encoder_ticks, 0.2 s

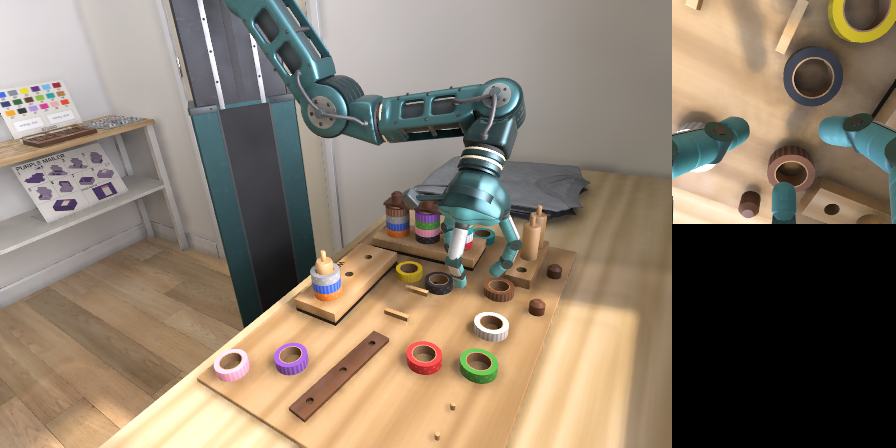R joints -47 25 72 -40 -104 -84, 418 264 62, 0 0 -100, -55 83 0, 56, tips 0 -36 152, 31 18 153, -31 18 152. Torso joints 724. Base. Camera 893 -65 436, -87 22 -45, 29 95 -10
1510,2333,2868,1589,861,1090,56,0,-36,152,31,18,153,-31,18,152,724,0,0,2048

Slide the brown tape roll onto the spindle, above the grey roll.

1492,2412,2712,1609,904,1172,56,0,-36,152,31,19,153,-31,18,152,724,0,0,2048
